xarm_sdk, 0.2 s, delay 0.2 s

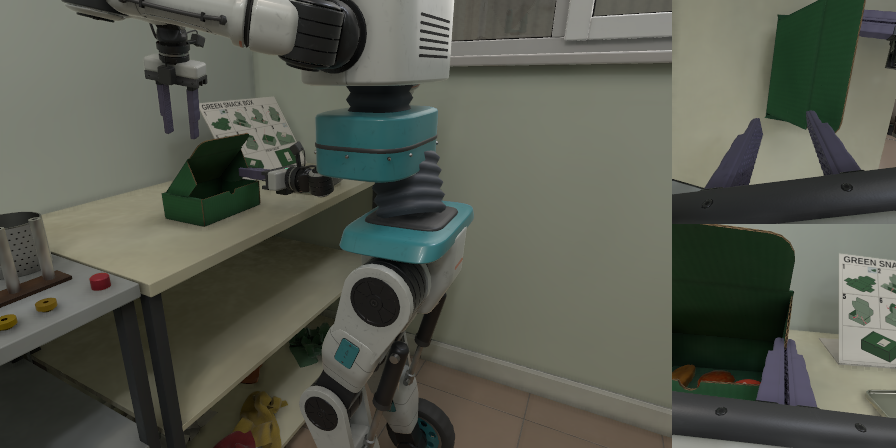R 493 -90 875, 100 -4 -1, -4 -100 -4, 2. L 523 88 1010, 22 -16 -96, -94 -28 -17, 57. Base. Camera -336 837 1143, 47 -82 -33, -87 -50 -1
right.set_servo_cartesian([492.7, -90.4, 875.1, -100.9, -87.7, -81.3])
right.set_gripper_position(11)
left.set_servo_cartesian([522.8, 87.7, 1010.4, -169.8, -12.5, -75.8])
left.set_gripper_position(379)
base.move(0.0, 0.0, 0.0)

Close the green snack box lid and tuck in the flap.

right.set_servo_cartesian([493.6, -91.3, 873.5, -115.6, -87.4, -66.8])
right.set_gripper_position(0)
left.set_servo_cartesian([510.6, 52.7, 1014.3, -176.6, -2.6, -86.4])
base.move(0.0, 0.1, 0.0)
